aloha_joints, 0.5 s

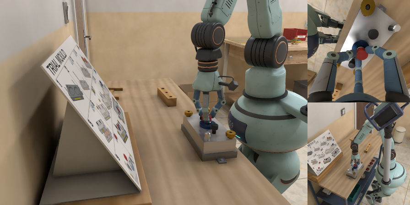R joints -28 6 136 -1 34 28, 252 161 94, -7 3 -100, 100 1 -7, 22, tips 0 -13 144, 24 12 145, -15 8 144. Torso joints 270. Base. Camera 562 871 428, -17 -92 -36, -98 18 0
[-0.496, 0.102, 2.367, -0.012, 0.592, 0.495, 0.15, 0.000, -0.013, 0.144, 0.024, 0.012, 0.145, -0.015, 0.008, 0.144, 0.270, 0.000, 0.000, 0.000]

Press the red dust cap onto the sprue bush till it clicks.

[-0.473, 0.154, 2.371, 0.023, 0.551, 0.443, 0.05, 0.001, 0.005, 0.133, -0.007, -0.003, 0.127, 0.013, -0.005, 0.125, 0.270, 0.000, 0.000, 0.000]
